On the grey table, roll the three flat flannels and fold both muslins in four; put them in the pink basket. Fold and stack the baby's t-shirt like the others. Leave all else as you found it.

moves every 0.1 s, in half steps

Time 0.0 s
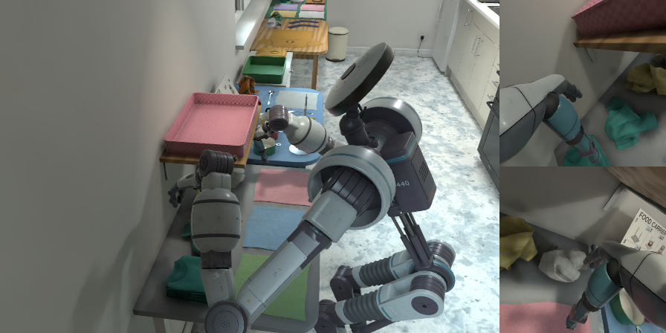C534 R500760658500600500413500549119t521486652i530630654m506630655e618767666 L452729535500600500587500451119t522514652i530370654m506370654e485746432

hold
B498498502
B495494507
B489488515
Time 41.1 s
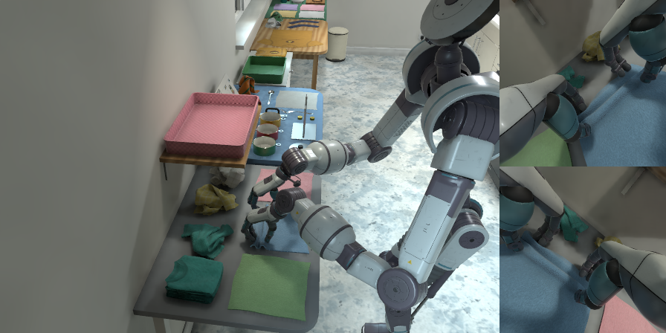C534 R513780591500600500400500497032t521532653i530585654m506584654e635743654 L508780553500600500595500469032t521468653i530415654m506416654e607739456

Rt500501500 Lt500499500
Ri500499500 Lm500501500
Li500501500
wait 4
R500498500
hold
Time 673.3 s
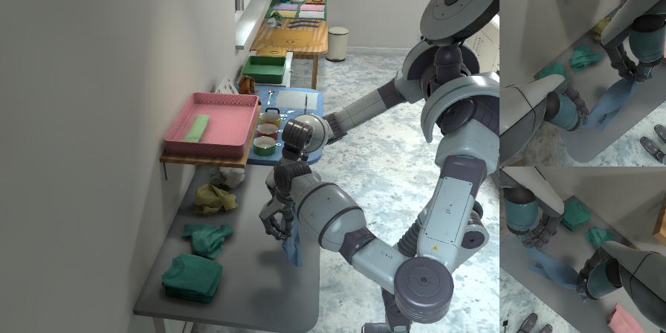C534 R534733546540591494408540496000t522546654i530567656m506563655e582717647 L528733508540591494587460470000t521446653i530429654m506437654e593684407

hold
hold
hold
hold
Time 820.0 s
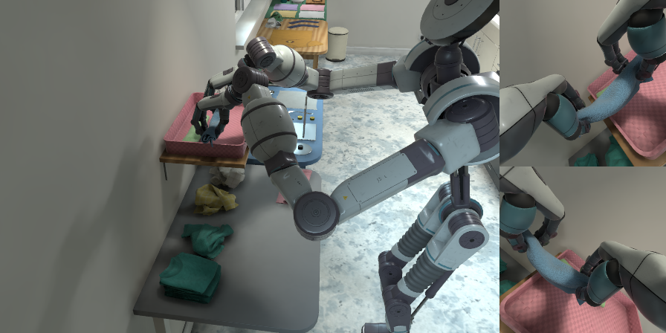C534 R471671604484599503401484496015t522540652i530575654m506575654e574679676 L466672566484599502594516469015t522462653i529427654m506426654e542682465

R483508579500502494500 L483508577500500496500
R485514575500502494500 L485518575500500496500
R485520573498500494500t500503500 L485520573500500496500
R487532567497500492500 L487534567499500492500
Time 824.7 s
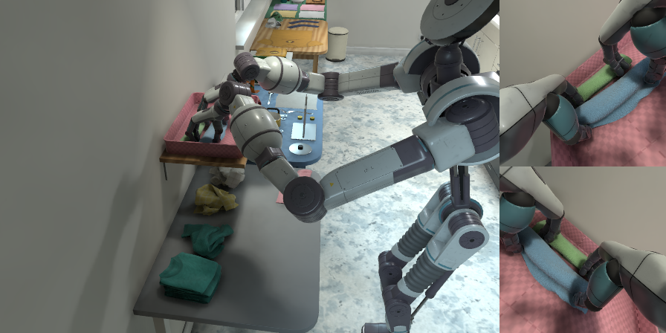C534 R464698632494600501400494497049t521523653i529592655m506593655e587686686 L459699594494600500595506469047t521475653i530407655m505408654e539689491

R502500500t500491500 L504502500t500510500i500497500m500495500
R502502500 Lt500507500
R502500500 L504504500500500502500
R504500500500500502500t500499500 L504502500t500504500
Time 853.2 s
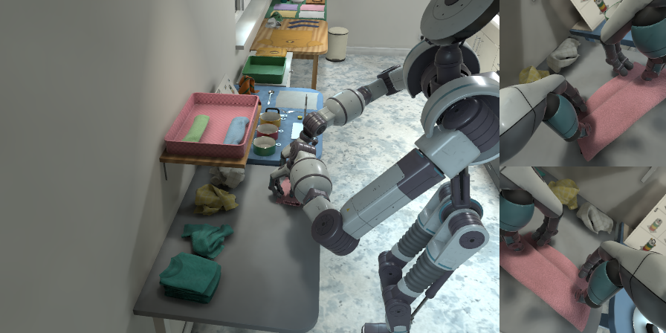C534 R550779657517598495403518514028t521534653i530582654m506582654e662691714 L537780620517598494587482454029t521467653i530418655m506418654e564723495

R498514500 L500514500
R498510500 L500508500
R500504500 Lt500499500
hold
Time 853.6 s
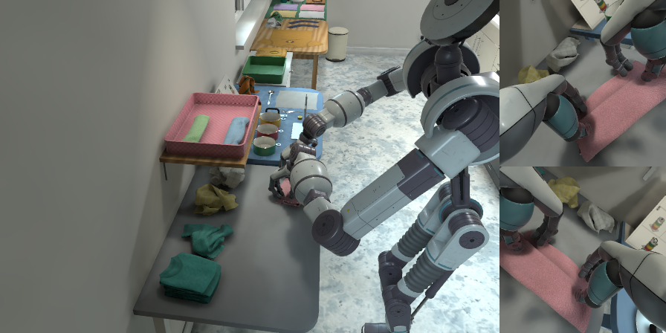C534 R549780657517598495403518514028t521534653i530582654m506582654e662692714 L537781620517598494587482454028t521467653i530418655m506418654e565723495

Lm500499500
L500504500
R500500500t500497500i500503500m500503500 L500504498500500500500t501502500i499496499m500496500
R504500500500500502500t500494500i500507500m500506500 L504504498500500502500t501506500i499492499m500492500
R506500498502500504500t500491500i500509500m500509500 L508504497500500504500t501511500i499487500m500487501
R506498498502500504500t500490500i500510500m500510500 L508502497502500504500t500515500i500483500m500483501
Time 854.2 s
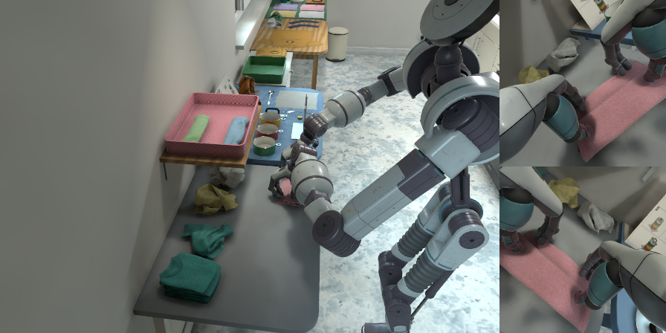C534 R550780657516599495402516514040t521528653i530588655m506588654e663692714 L538781620516599494587483454039t522472653i529413654m506412654e565724494

R506500498500500504500t500489500i500510500m500511500 L506502498502500504500t500517500i500481500m501481501
R506500500500500504500 L506504496500500504500t500511500i500484500m501484500
R508502497500500504500 L506506498t500502500
R506500498 L506506498500500502500t500497500i500493500m500491500e500498496
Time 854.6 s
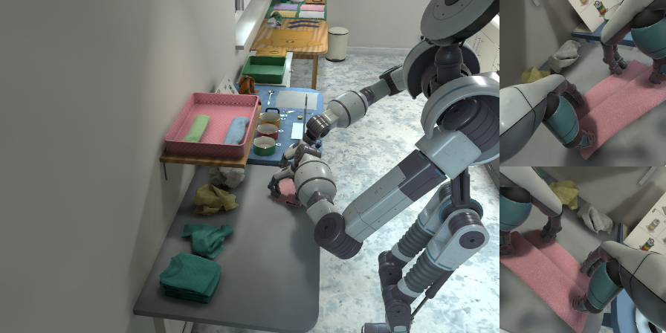C534 R551780657513599496402514514060t521517653i530598654m506599654e665691714 L539781619513599495587487453071t522486653i529395654m507395653e566725493

R506500498502500502500 L506506498t500492500i501503501m499500501
R506500498502500502500 L506506498500500502500t500489500i501508501m499505501
R506502498 L508506497t500490499i500510500m500507500
R506500500500500504500 L510504497500500500500m500505500
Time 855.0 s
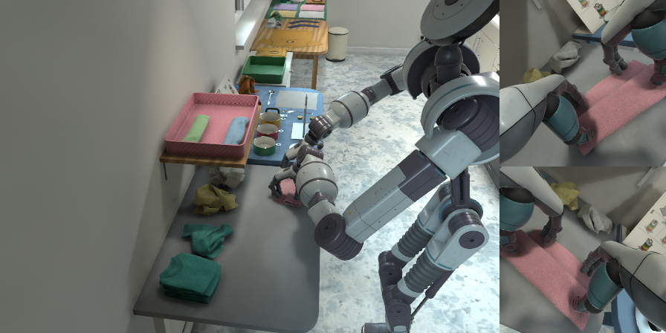C534 R553780656512599497402512514061t521517653i530598654m506599654e666690714 L540781619510599496588489453056t522476653i530400654m506398654e567725492

R506498500 L508504497t500496499i500504500m500503500
L504502498t500499500m500502500
R500496500 L502500498t500501501
R500492500 L502494500t500502501m500502501
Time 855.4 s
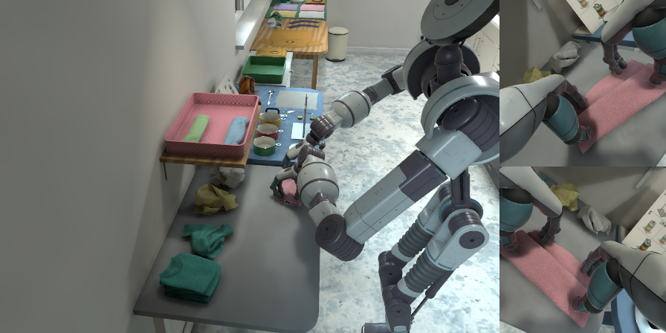C534 R553780656510599497402511514061t521517653i530598654m506599654e667690715 L541781618510599497588489453051t522473653i530403654m506401654e567725492

R500484500 L500486500
R500480500 L500480500
R500478500 L500476500t500505500i500501500m500503500
R500476498 L500476500t500508500i500498500m500499500
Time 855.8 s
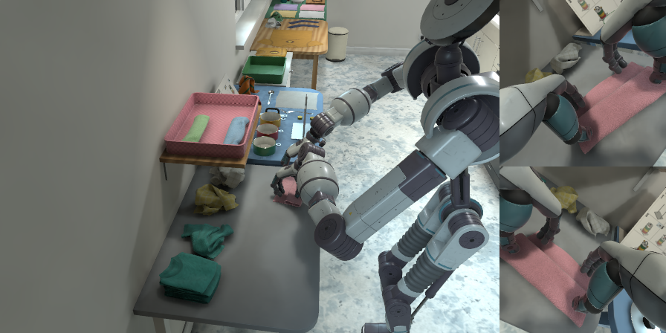C534 R553776656510599497402511514061t521517653i530598654m506599654e667688716 L541777618511599496588489453051t522475653i530404654m506403655e566724492

R500478498 L500478500i500497500
L500486500
R500496502 Lt500502500
hold
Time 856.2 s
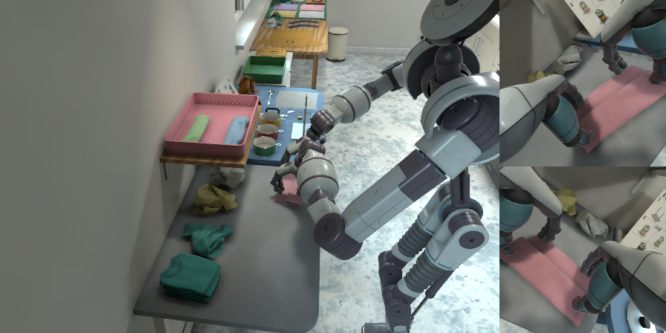C534 R553773656510599497402511514061t521517653i530598654m506599654e667686716 L541774618511599496588489453060t521482653i530401654m506401655e566724492

hold
R496502502t500504500i500498500m500498500 L494502502500502502500t500497500i500502500m500503500
R490502505502502502500t500507500i500494500m500494500 L488502507500502504500t500493500i500506500m500506500
R488502505502502504500t500510500i500491500m500491500 L484502507500502504500t500490500i500509500m500509500e492492503
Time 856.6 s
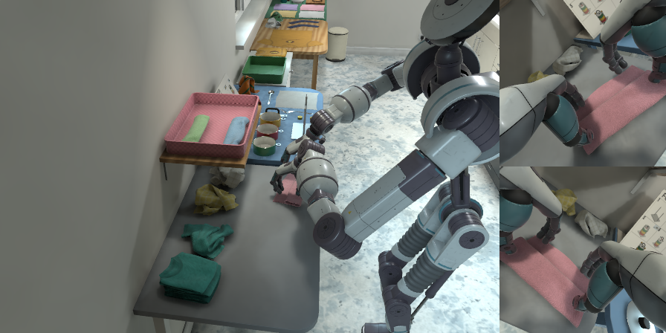C534 R553773656510599497402510515055t521521653i530596655m506597654e667687716 L540774619509599496588490453055t521480653i530404654m506404655e565723492

R488502507502502504500t500511500i500490500m500490500 L486502507502502504500t500489500i500510500m500510500e492492503
R490502507500502504500t500503500i500495500m500495500 L486502507502502504500t500497500i500504500m500505500
R490502505500502504500t500503500i500496500m500495500 L488504507502502504500t500498500i500504500m500505500
R490500505500502504500t501500500i500499500m500499500e496500500 L486502507502502504500t500501500i500501500m500501500
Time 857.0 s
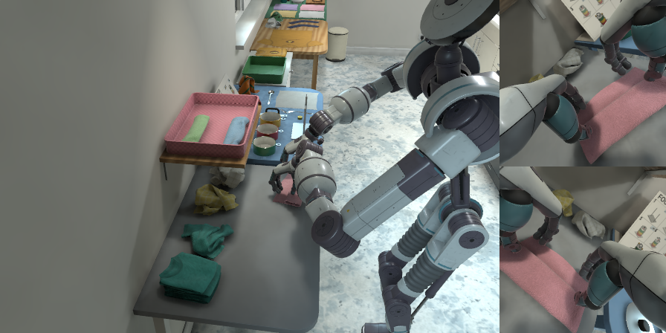C534 R550774658507600498402507516038t521528653i530587655m506587654e667688716 L537775620507600497587493451038t521472653i530412654m506413655e564722493

R488502505502502504500t501504499i500497499m500499499 L486502507500502504500t500496499i500503499m500502499
R488502505502502504500t500502500i500499500m500499500 L486502507500502504500t500498500i500502500m500501500
R488502505502502504500t500501500 L486500507502502504500t500499500i500500501m500501500
R488502507502502504500t500504500i500498500m500498500 L486502507502502504500t500497500i500502500m500502500
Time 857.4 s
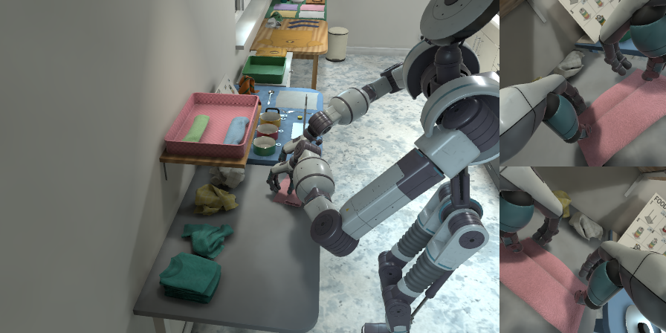C534 R548774659505600499402505518034t522531653i530585654m506586654e666689715 L534775622504600498587495450034t522470653i530415655m506415654e563722493

R490502507500502504500t500499500i500501500m500501500 L486502507502502504500t500501500i501500500m499500500
R490502507500502504500t500499500i500501500m500499500 L486502507502504504500t500499500i500501500m500499500
R488502507502502504500i500501500 L486502507m500499500
R488502505502502504500m500499500 L486502507500502504500
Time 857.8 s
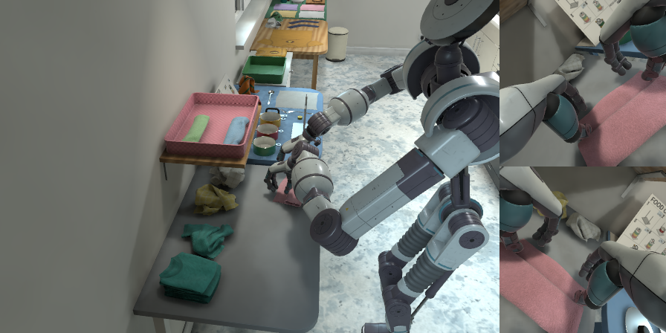C534 R545774660502600500402502519033t522531653i530585654m506585654e666690714 L531776623502600499586498448033t522469653i530416655m506415654e563721494

R490502505502502504500 L486502507500502504500
R492508505500502504500 L490506505502502504500
R494514502502500504500 L494512502502500504500
R496516502502500506500 L496518500502500506500
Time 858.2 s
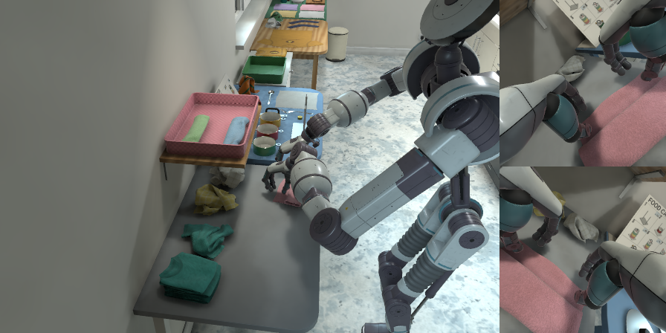C534 R543776661499600501402499520033t522531653i530585654m506584654e666692713 L529777624499600500585501447032t522468653i530416655m506415654e563722494

R496516500 L496518500
R500516502 L498516498
R504516500 L504514500e502502498
R508512497 L508510497e502500496
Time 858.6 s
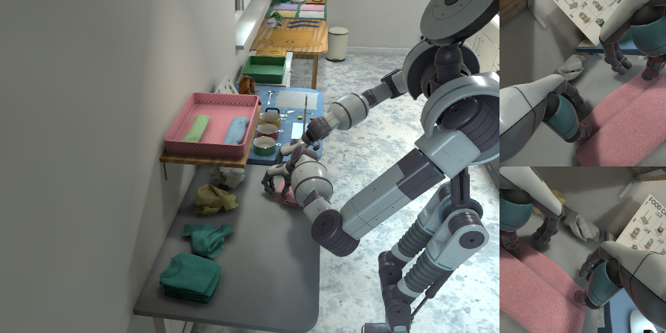C534 R543779661497600502402497520033t522531653i530585654m506584654e667694712 L529780624497600500585502447032t522468653i530416655m506415654e564723494

R510506495 L510506495e504502494
R510502495500500502500 L512502495e506504494
R512502495 L512504495e506504496
R508504495500500500500 L508506497e504504498
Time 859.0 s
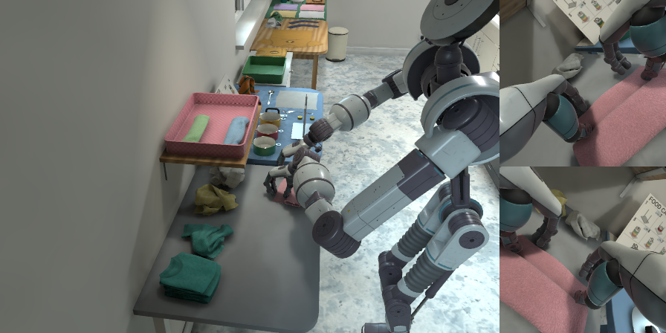C534 R545780660497600502402496520033t522531653i530585654m506584654e668694712 L531781623497600500585503447032t522468653i530416655m506415654e565723493

R504506498 L502506500e502502500
R502512500500500498500 L502510500t500501500e502502500
R500510500 L500508500
L500510500
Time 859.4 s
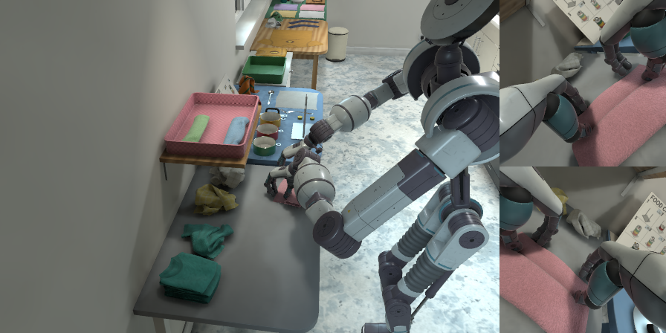C534 R546781660497600502402497520033t522531653i530585654m506584654e668695712 L531782623497600500585503447032t521468653i530416655m506415654e565723493

hold
hold
Lt501501501
Rt500501500i500499500m500499500 Li500502500m500502500
Rt500504500i500496500m500495500 Lt501497501i500505500m500505500
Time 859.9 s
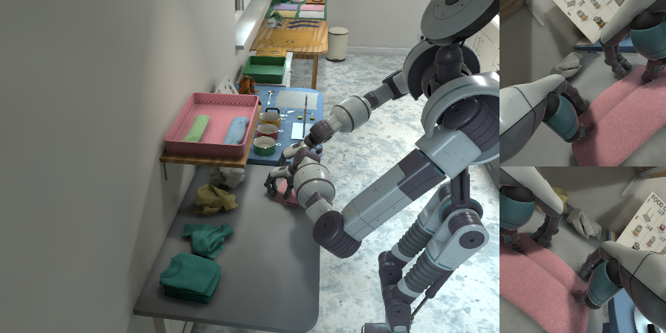C534 R546782660497600502402497520032t522532653i530584654m506584654e668695712 L531782623498600500585502447031t521468653i530417655m506416654e565723493

Lt501496500i500505500
Rt500504500i500496500m500495500 Lt501495500i500505500m500505500
Rt500503500i500496500m500495500 Lt501495500i500505500m500505500
Rt500503500i500496500m500495500 Lt501500500i500505500m500505500
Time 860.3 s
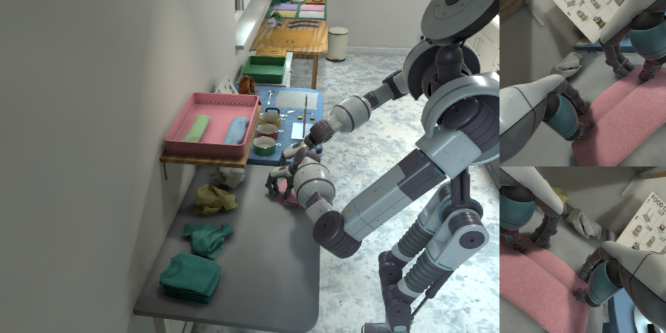C534 R546782660497600502402497520021t522536653i530579654m506577654e668695712 L532782623498600500585502447022t521466654i530424655m506423654e565723493

Rt500503500i500496500m500495500 Li500506500m500505500
Rt500504500i500496500m500495500 Li500506500m500505500
Rt499504500i500496500m500495500 Li500506500m500505500
Rt499504500i500496500m500495500 Li500506500m500505500
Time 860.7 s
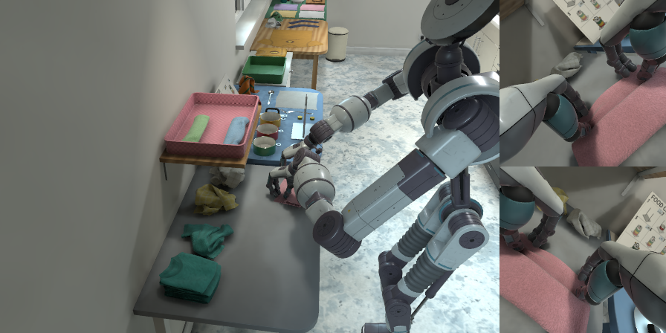C534 R546782660497600502402497520011t521541653i530574654m506570654e668695712 L531782624498600500585502447016t521467653i530431655m506429655e565723493

Rt500504500i500496500m500495500 L500508498i500506500m500505500
Rt500504500i500496500m500495500 Li500507499m500505500
Rt500504500i500495500m500495500 Li500507499m500505500
Rt500504500i500495500m500495500 Lm500506500
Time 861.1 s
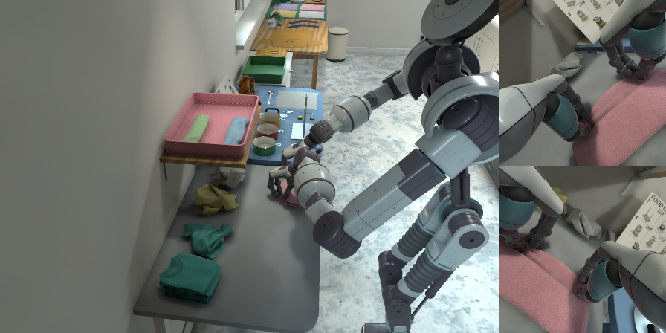C534 R546782660497600502402497520000t521546653i530568655m506564655e668695712 L531782623498600500585502447009t521467653i530438655m506436655e565723493

Rt500504500i500495500m500496500 Lt501496500i500501500m500501500
Rt500504500i500495500m500497500 Lt501492499i500503499m500501499
Rt500504500i500495500 Lt501488498i500506498m500502498
Rt500505500i500495499 Lt501489498
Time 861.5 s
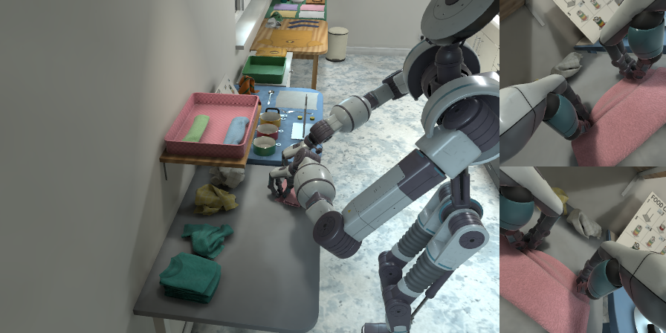C534 R546782660497600502402497520000t521549654i530564655m506561655e668695712 L532782623498600500585502447000t521460653i530441654m506438653e565724493

Rt500506500 Lm500502499
Rt500505499i500497499 Lt501493499m500502500
Rt501507498i499494498m500498499
Rt501510496i499491497m500497498 Lt501493499m500502500
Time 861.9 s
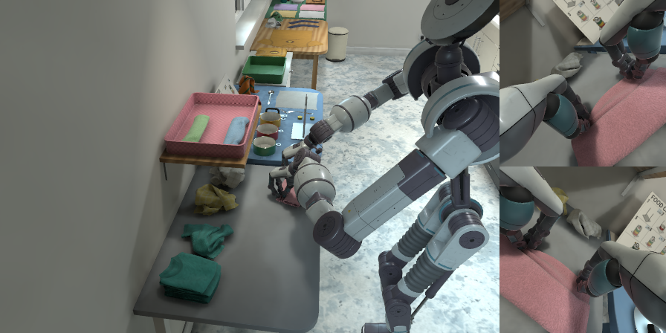C534 R546782660497600502402497520000t521550654i530564655m506561655e668695712 L532782623498600500585502447000t521459653i530441654m506440654e565724493

Rt501510496 Lt501492498
Lm500502499
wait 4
R500496500 L500502500
R500490500 L500496500
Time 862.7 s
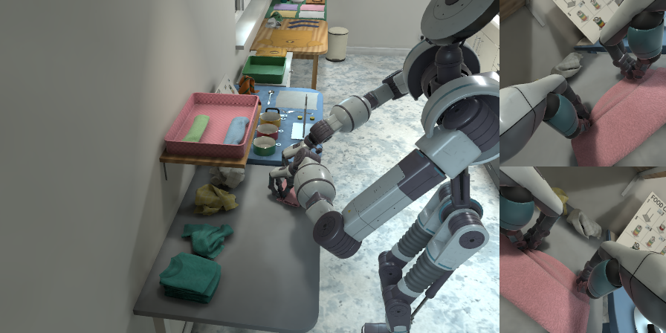C534 R546781660497600502402497520000t521550653i530562655m505560654e668695712 L532782623498600500585502447000t522459653i530441654m505441653e565724493

R500486500 L500492500
R500486500 L500488498
R502486502 L500486498
R502484502t501502500i500502500m500505501 L500484500
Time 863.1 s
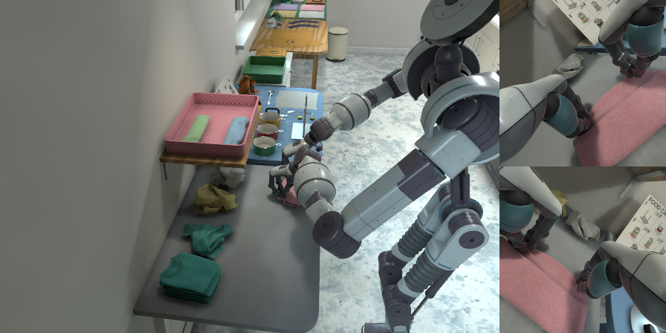C534 R546778660497600502402497520000t521550653i530562655m505560654e669693713 L532780623497600500585503447000t521456652i530442653m506441653e565723493

R504480500t500501500 L502478500
R504474498i500502500 L506472500
R506470496m500501500 L506470498e492492497
R506470496i500503500 L508472497e490490497
